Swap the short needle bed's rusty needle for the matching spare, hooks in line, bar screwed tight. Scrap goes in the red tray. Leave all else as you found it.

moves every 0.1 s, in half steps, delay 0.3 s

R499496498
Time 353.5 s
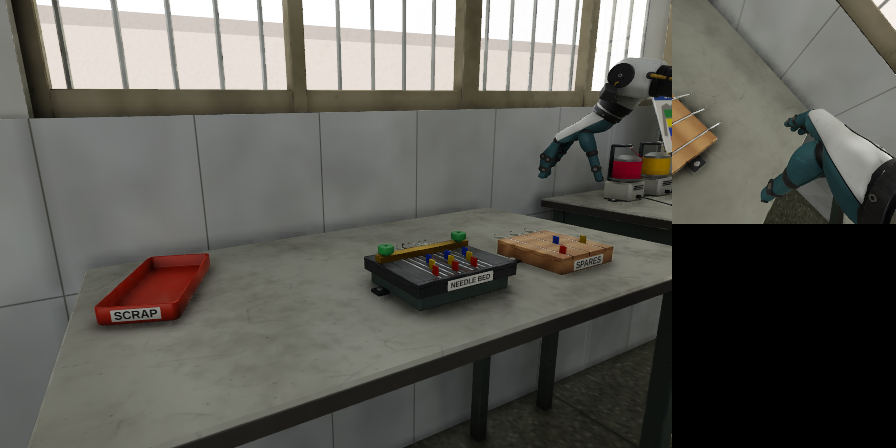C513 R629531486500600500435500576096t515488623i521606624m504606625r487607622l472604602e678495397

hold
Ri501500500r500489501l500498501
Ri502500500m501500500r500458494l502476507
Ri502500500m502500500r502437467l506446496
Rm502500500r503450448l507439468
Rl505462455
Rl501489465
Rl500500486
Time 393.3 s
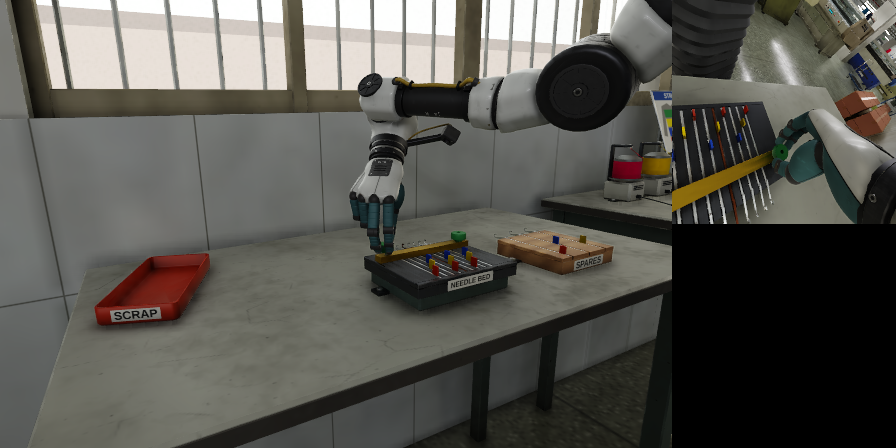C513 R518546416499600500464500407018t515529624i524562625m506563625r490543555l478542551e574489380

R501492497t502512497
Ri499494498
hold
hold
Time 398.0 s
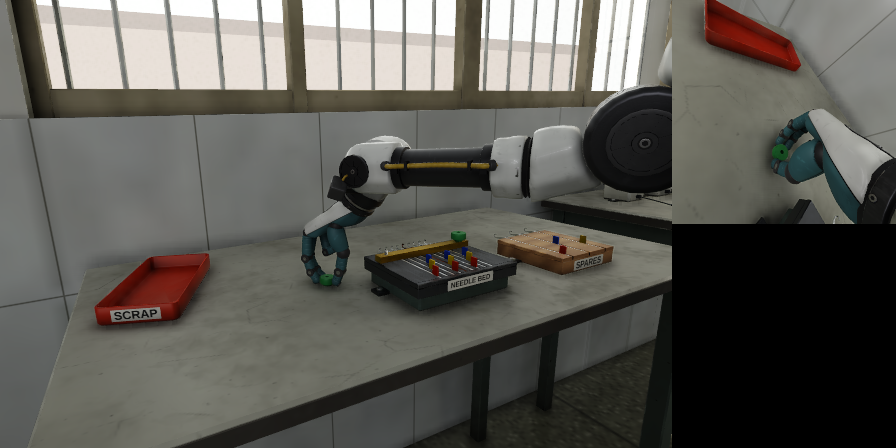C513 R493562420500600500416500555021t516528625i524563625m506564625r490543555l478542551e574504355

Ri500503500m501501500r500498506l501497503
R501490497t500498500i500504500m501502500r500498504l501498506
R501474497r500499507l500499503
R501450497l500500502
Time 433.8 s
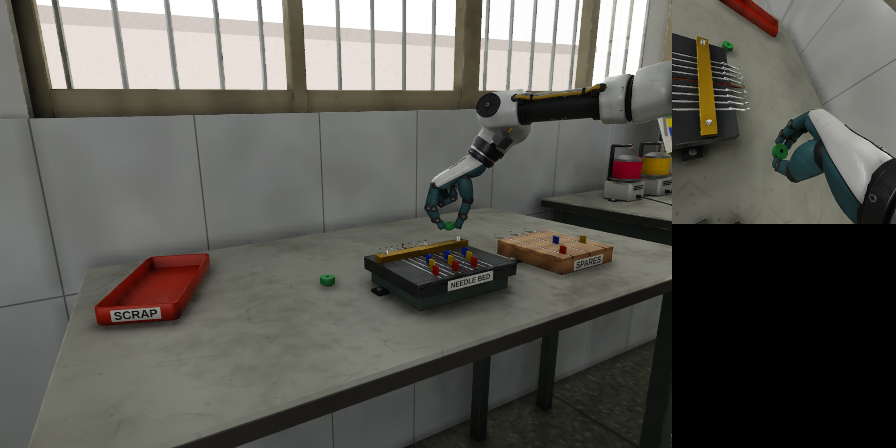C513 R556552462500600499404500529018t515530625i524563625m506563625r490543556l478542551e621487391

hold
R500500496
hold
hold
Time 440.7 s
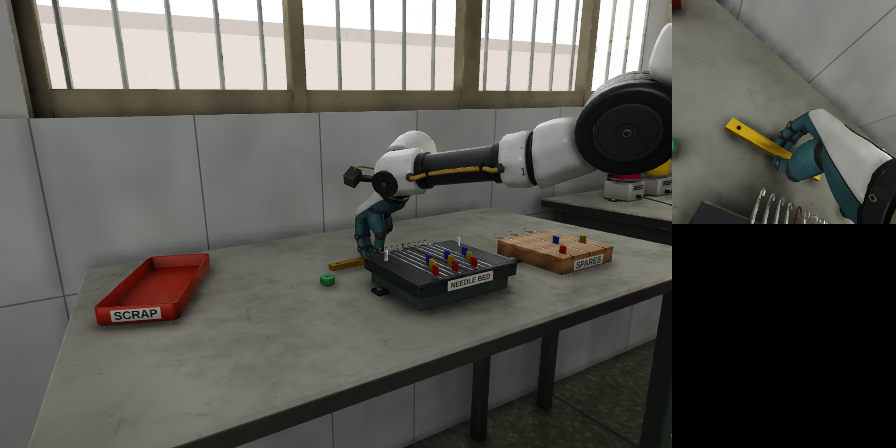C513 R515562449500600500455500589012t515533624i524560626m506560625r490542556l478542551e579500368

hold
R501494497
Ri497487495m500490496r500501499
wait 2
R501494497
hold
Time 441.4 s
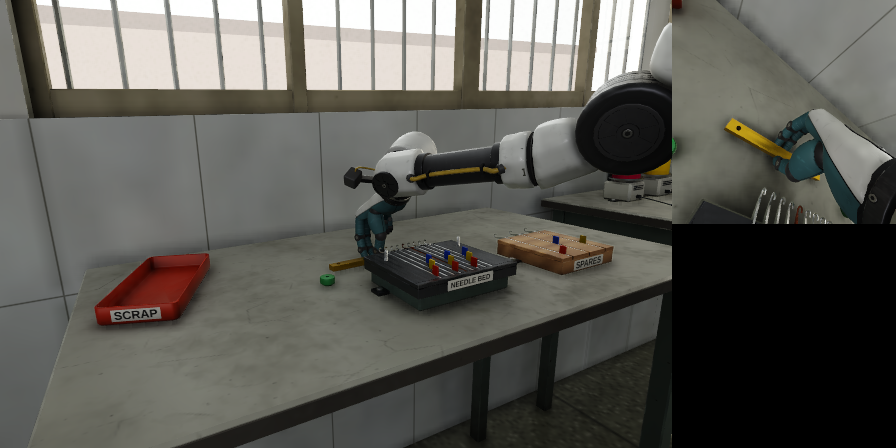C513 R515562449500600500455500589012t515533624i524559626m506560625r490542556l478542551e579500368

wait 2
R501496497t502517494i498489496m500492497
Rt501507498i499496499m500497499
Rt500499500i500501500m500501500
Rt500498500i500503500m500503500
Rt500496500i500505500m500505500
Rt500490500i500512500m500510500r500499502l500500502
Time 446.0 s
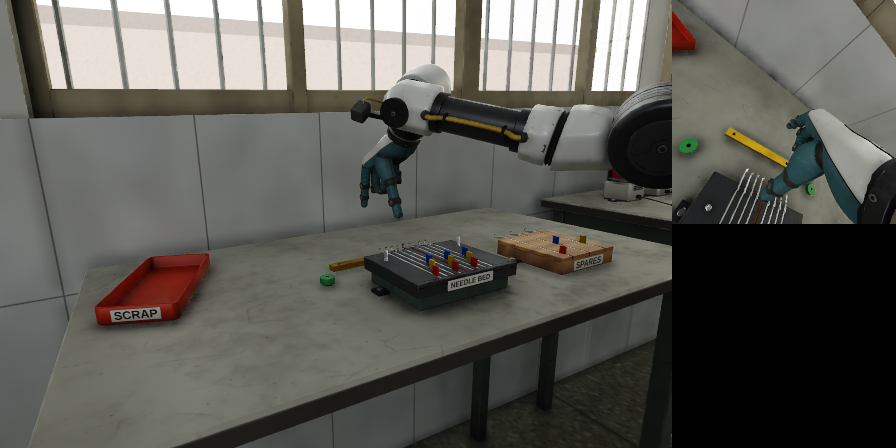C513 R518536442500600500455500589071t515488623i515605624m506543575r490540566l478539559e588504367

R520498470501468502500i500488500
R518498471501468502500t500501498i500488500
R519498473501468502500t500508499i500488500
R519498473501468502500t500511500i500488500
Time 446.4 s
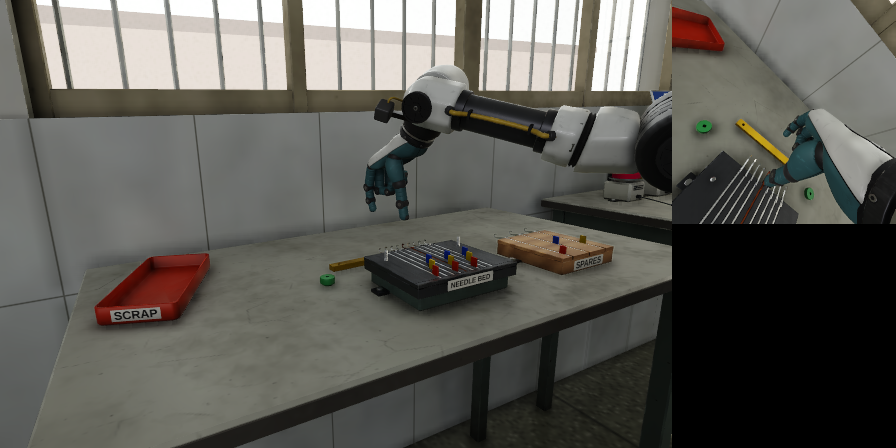C513 R522537437500600501438499578044t515505626i515584625m506543575r490540566l478539559e597506368

R519500473500468500500t500511500i500489500
R520500470500468500500t500511500i500495500
R519498473501468502500t500511500i500496500
R519498473499468503500t500511500
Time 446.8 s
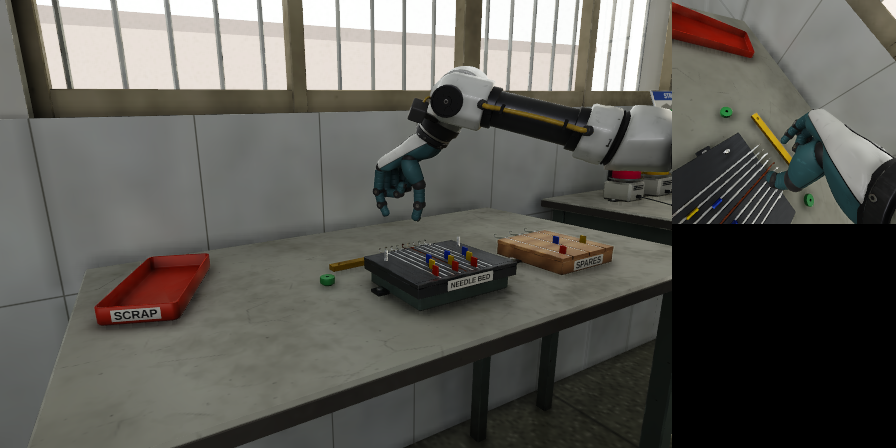C513 R526537432498600502422498562030t515511624i515569625m506543574r490540566l478539559e608506369

R519498473498468501500t500511500
R518500471498468501500t500503499i501495499m500500499
R518500471501468502500t500503500i500499500m499500500
R518500471501468502500t500502499i500497499
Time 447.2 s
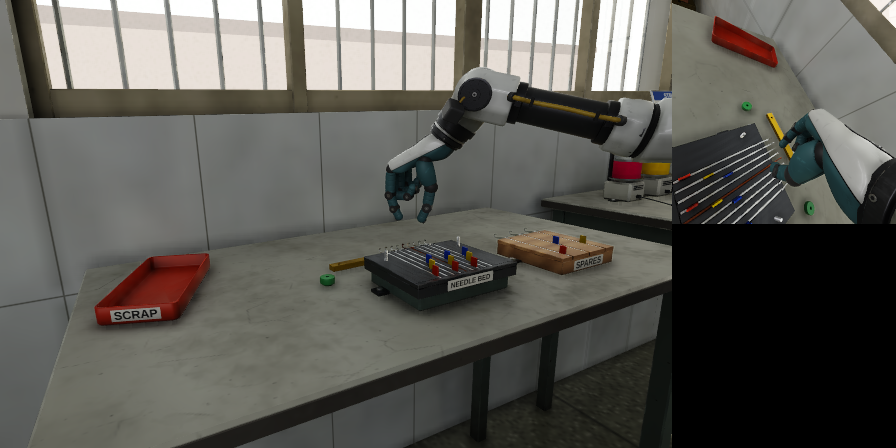C513 R530537427497600501410497543013t515524625i515562626m506543574r490540566l478539559e618503372

R518498474499468503500t500507498i500495498m500500498r500500498l501500499
R518498474498468501500t500501500i500501500m501500500r500500501l501500500
R518498474498470501500t500503500i500498500m500500499r500500499
R518500471498468501500t501506499i501495499m500500497r500500497l500500498
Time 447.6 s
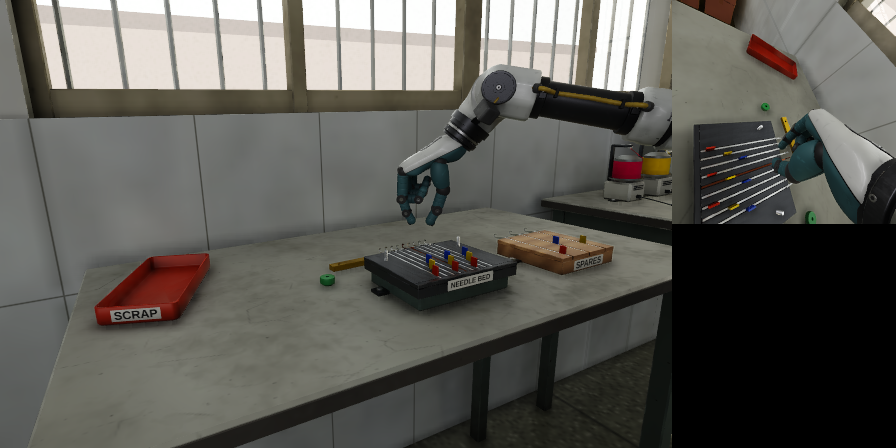C513 R534538422496600501402496522006t515530624i516559625m506543574r490540566l478539559e627499376

R518500471501468502500t500500501i500503501m500500501r500500501l500500501
R519500473501468502500i499506501r500500502
R518502474498468501500r500500502
R518506474498470501500
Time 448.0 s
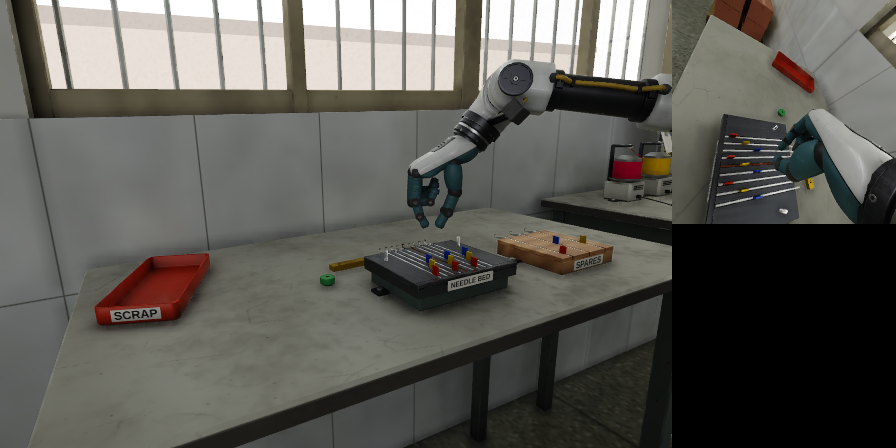C513 R537538417496600500400496503002t515533624i516557625m506543573r490540565l479539559e633494380

R516512475498472501500
R513518479500476500500
R507526487500484500500
R502530495
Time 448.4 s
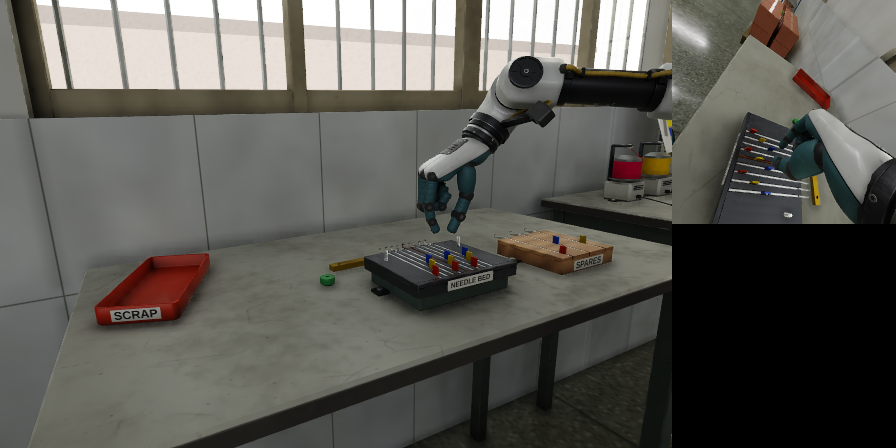C513 R541539411495600498403494478004t515533625i515561625m506543574r490540566l479539560e637489383

R501530497
R499526498
R499524498
R499518498
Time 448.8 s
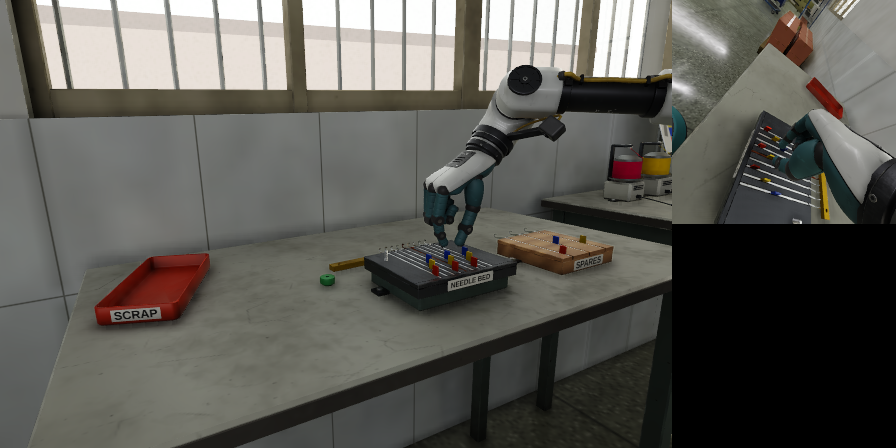C513 R543544409494600498406494467005t515533625i515561625m506543574r490540566l479539560e637491381

hold
hold
hold
Rt500506500i501496501
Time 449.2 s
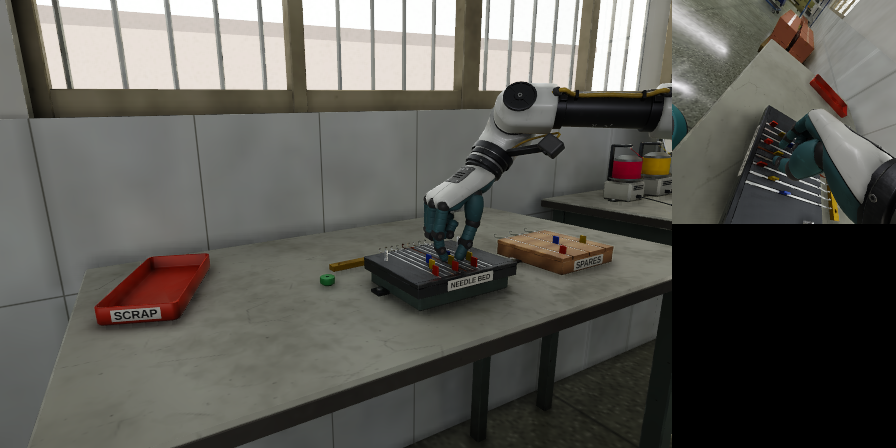C513 R543550409495600497406494467005t515533625i515561625m506543574r490540566l479539560e635494378

hold
Rt500506500i501494500
Rt500506499i501492499
Ri500494499
Rt500505498i500494498m500500499r500500499l500500499
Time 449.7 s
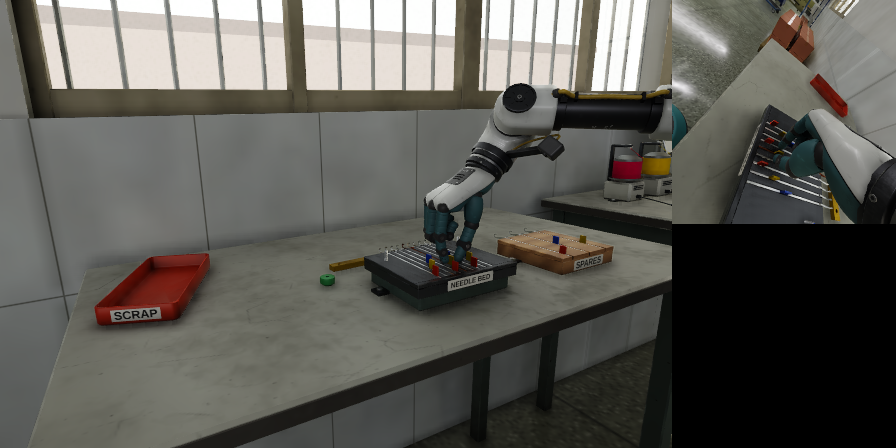C513 R543550409494600498406494467000t515537625i516559626m506543574r490540566l479539560e635495378

Rt501510496i502491496m500500497r500500497l500500497
Rt501513495i502488495l501500497
Rt501512496m500500497r500500497
Rm500500497r500500497l501501498
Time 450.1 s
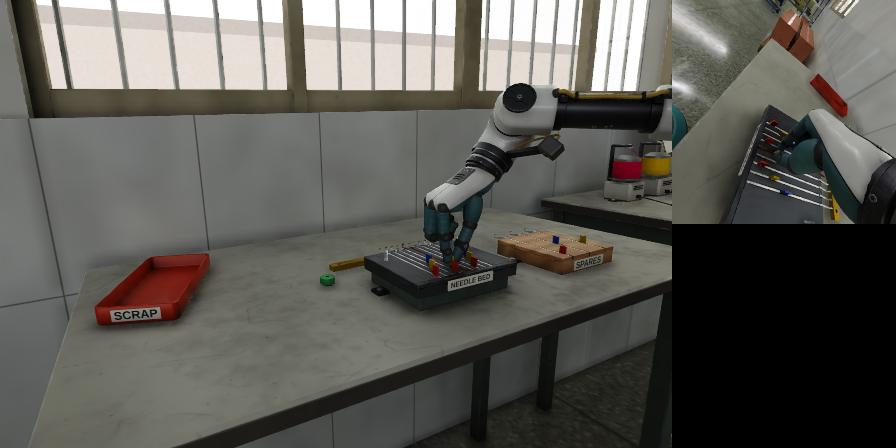C513 R543550409494600498406494467000t515540624i516554626m506543574r490540566l479539560e635495378

Rm500500497l501500498
R497498499m500500497r500500497l500500498
Rm500500497r500500497l500500498
R497498499
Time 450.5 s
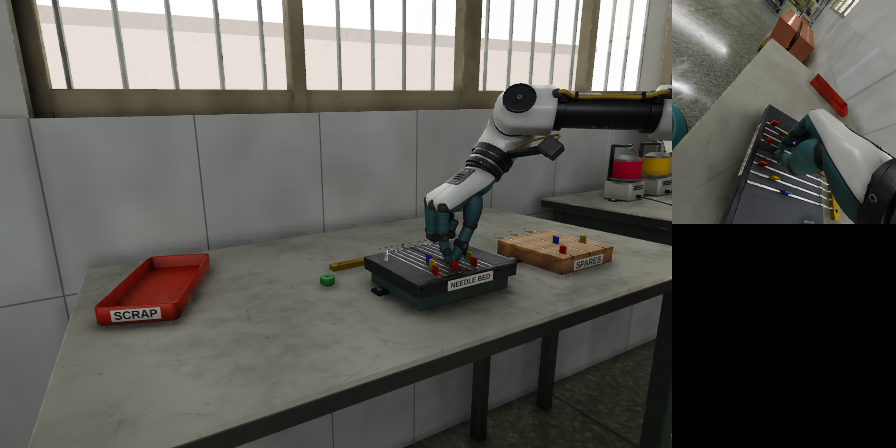C513 R543550409494600498406494467000t515541624i516553625m507543570r490540562l479540556e635495378

Rm500500497r500501497l500501498
hold
hold
R499496498503500501500m500501498r500501499l500501498
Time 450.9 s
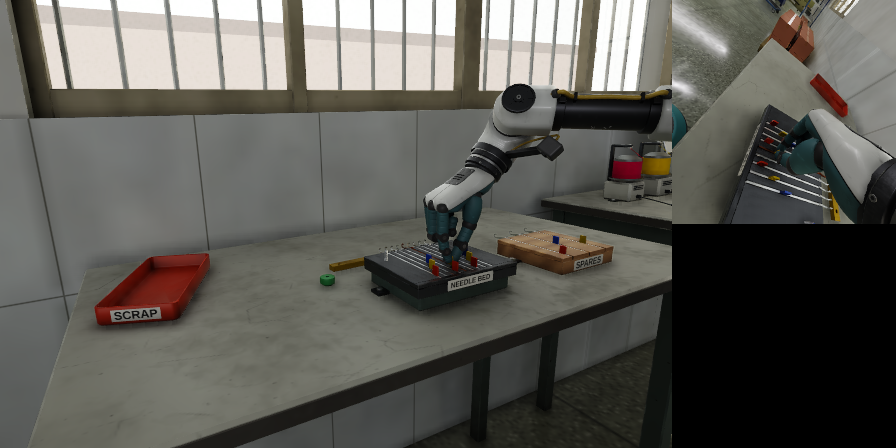C513 R543550409494600497406494467000t515541624i516553625m507544567r490540559l479540554e634495378

R500494500506500503500
R500492500509500504500
R500492500r499501499
R500492500500500500500
R498490501495500498500
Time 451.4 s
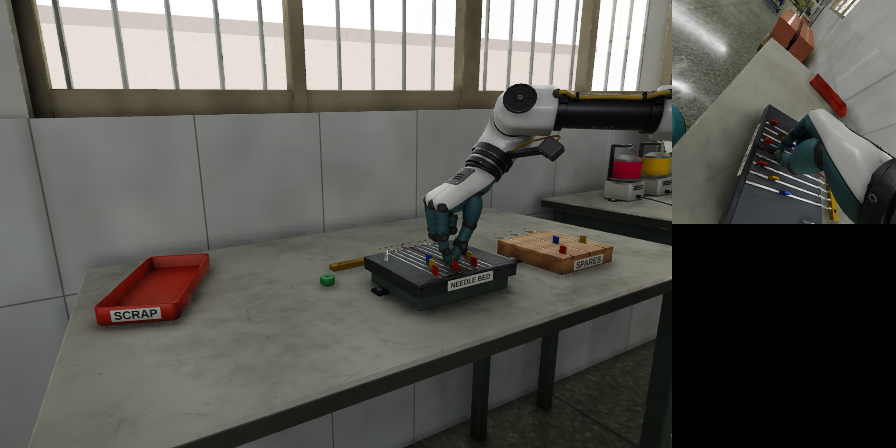C513 R543550409494600499406494467000t515541624i516553625m507544564r490541557l478541551e635494378

R498488501491500496500
R498486501490500494500
R498488501493500495500
R498490501494500497500
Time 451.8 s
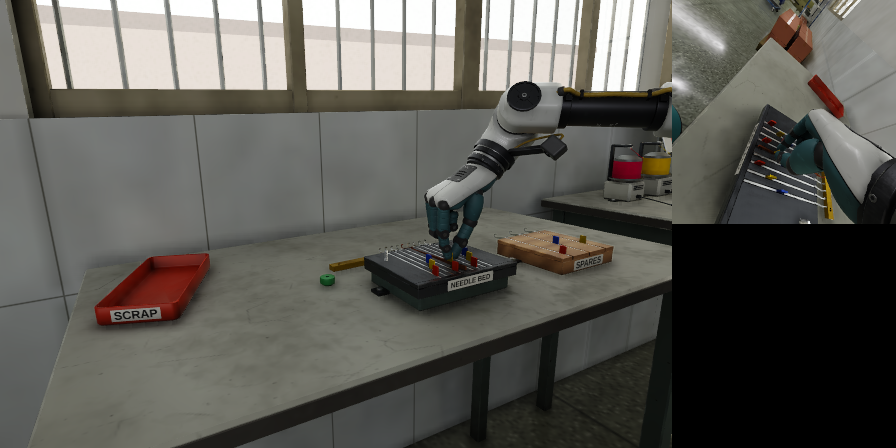C513 R543549409493600500406493467000t515541624i516553625m507545563r490542556l478542551e636494379

R500496496499500498500
R501498493504500503500
R501502490506500503500
R504500491
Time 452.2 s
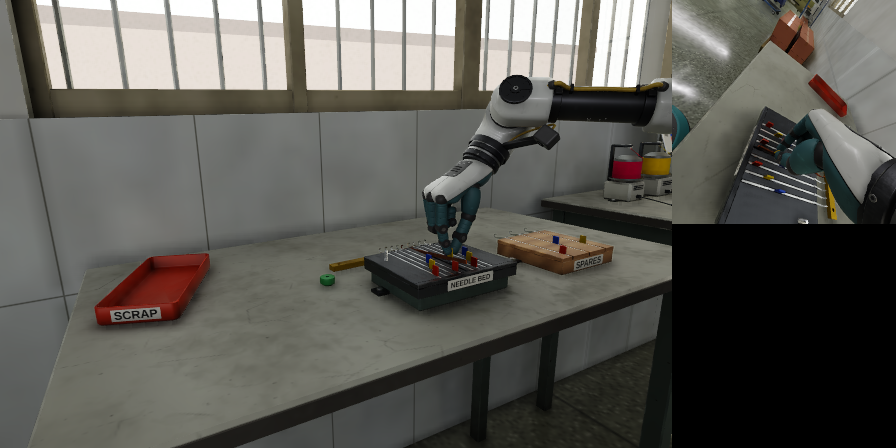C513 R543547410496600494406494467000t515541624i516553625m507545563r490542556l478542551e634493381

R503500489503500501500
R505498488
R506496483
R507492480497500499500
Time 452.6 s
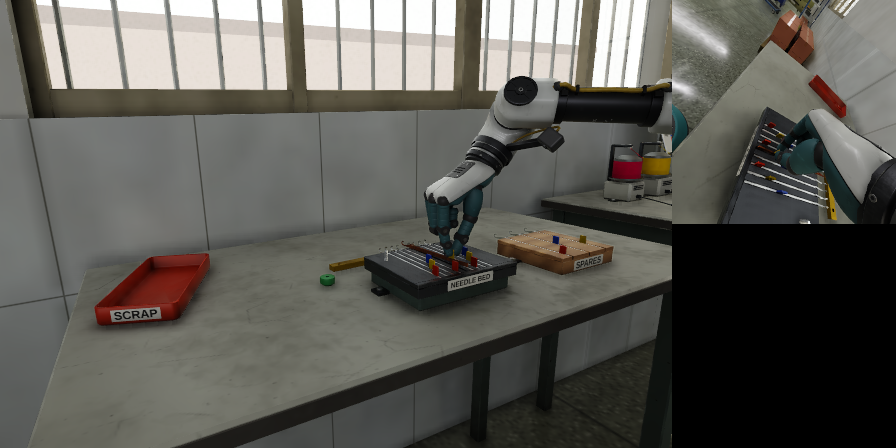C513 R544547409495600497406494467000t515541624i516553625m507545563r490542556l478542551e636493380

R509488479495500498500
R511484478493500495500
R510478476490500494500
R510474476487500493500
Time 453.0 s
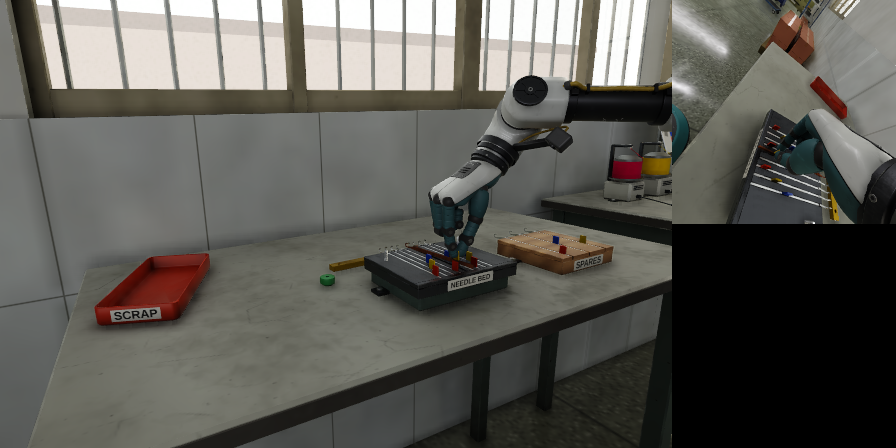C513 R545547406495600497406494467000t515541624i516553625m507545563r490542556l478542551e639492379

R506468483494500497500
R504460491503500501500
R497456499513500507500
R496456505517500509500
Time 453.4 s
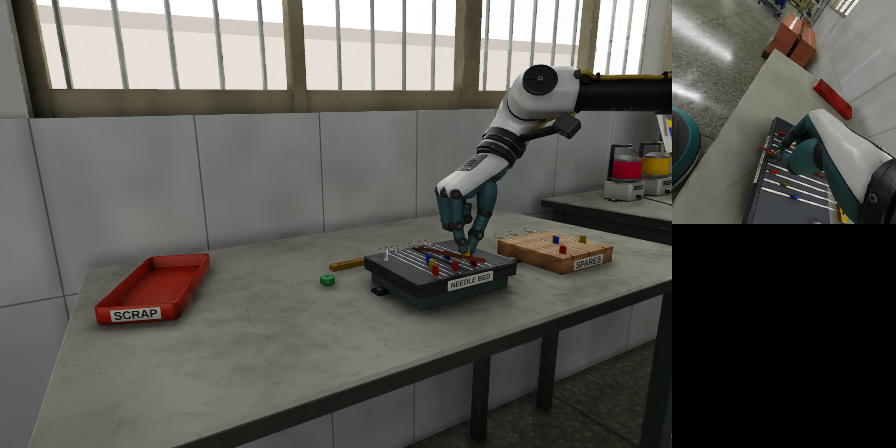C513 R547543401498600490406495467000t515541624i516553625m507545563r490542556l478542551e641488382

R494464506516500507500
R495472503512500505500
R496484500
hold
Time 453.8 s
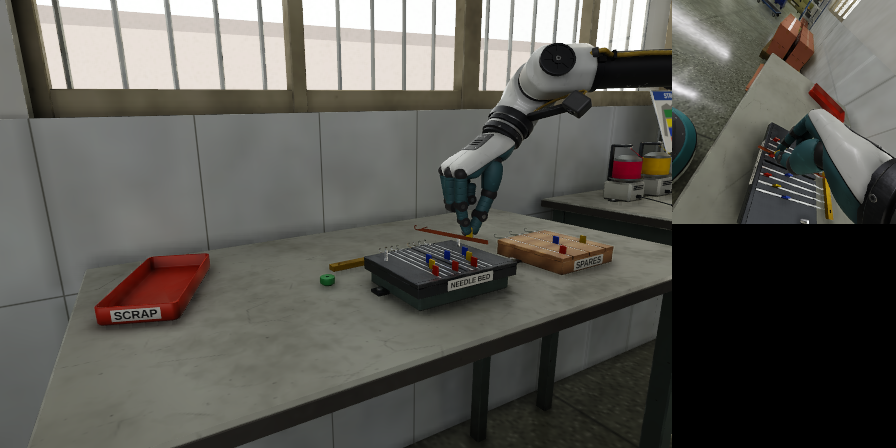C513 R548536401495600496406494467000t515541624i516553625m507545563r490542556l478542551e646478387

hold
hold
hold
hold
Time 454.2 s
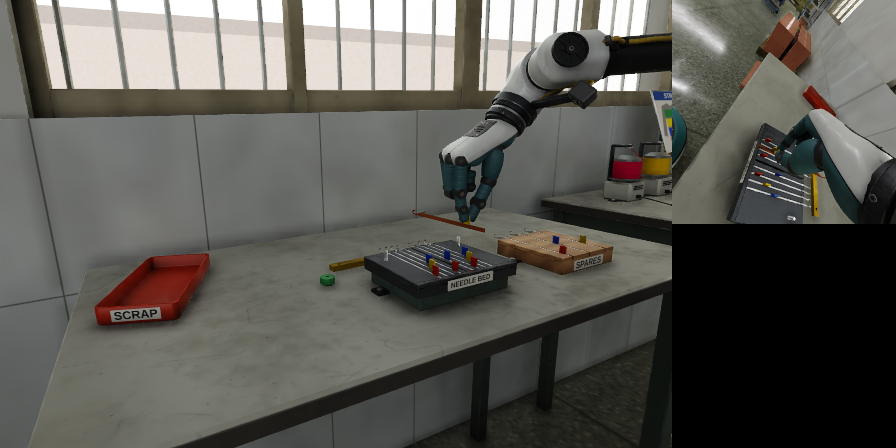C513 R547532402493600502406494467000t515541624i516553625m507545563r490542556l478542551e648473390

B506503506
B515509515
B526516526
B534522534
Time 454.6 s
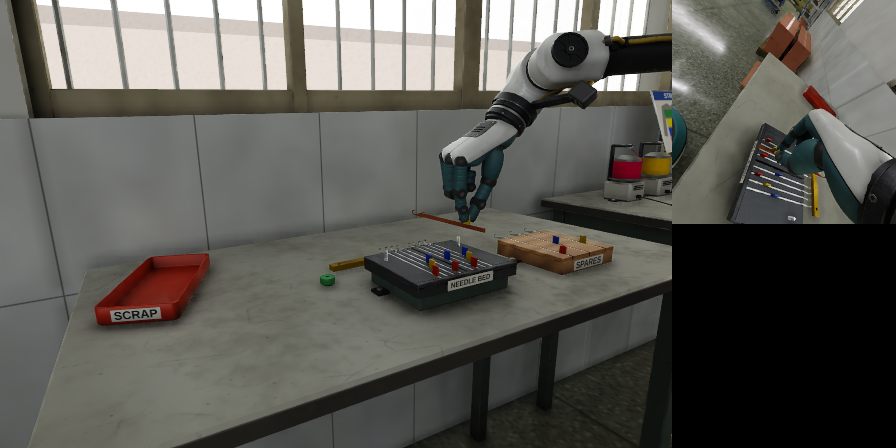C513 R547532402493600501406494467000t515541624i516553625m507545563r490542556l478542551e648473390

B540526540
B544528544
B544527544
B541526542
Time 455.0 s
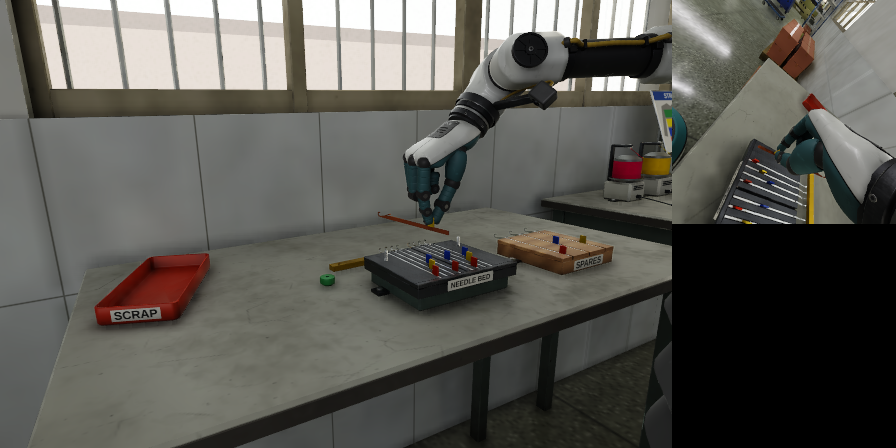C513 R529532398492600501408493460000t515541624i516553625m507545563r490542556l478542551e629475392

B535523536
R505496497501500502500 B528518529
R507496496 B519511520
B508505509
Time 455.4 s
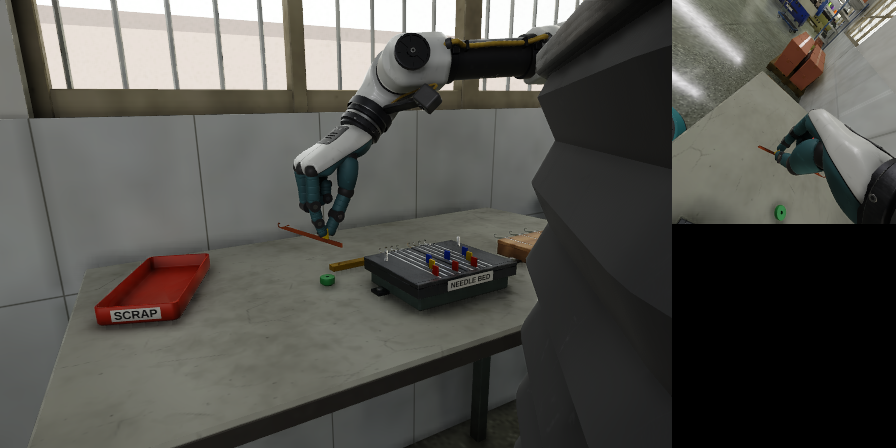C513 R491532387493600500414494449000t515541624i516553625m507545563r490542556l478542551e594473395

hold
hold
hold
hold
